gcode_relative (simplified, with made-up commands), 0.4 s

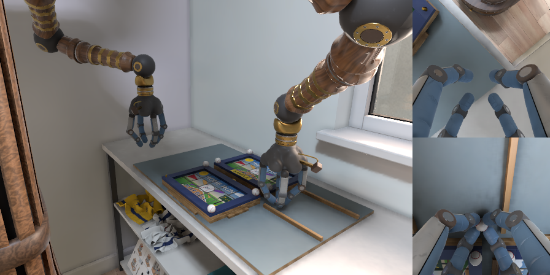R 594 -192 37, 0 1 -100, -71 71 1, 16, tips 0 -16 178, 17 0 179, 0 19 178, -17 0 178. L 392 299 125, 0 0 -100, -100 0 0, 44, tips 0 32 179, 32 0 179, 0 -32 179, -31 0 178. Base. Camera -50 -713 488, 55 78 -31, 82 -58 0

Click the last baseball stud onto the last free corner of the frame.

T1 G91 G1 X-0.1 Y0.3 Z6.2 A0.0 B0.0 C0.0 S0.7
T2 G91 G1 X6.2 Y5.4 Z3.3 A0.0 B0.0 C0.0 S44.7
